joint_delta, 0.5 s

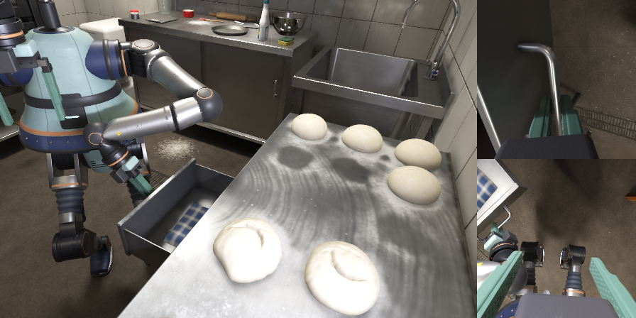R joints 129 7 -99 73 128 -98 66, 411 3 351, 0 0 -100, 0 -100 0, 80. L joints 79 31 -100 120 60 -110 47, 372 194 49, 22 46 -86, -61 -62 -49, 10. Torso joints 232. Camera 1010 219 626, -77 27 -58, 31 95 5

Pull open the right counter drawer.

R500500500502500501502500 L589362428554665602689490
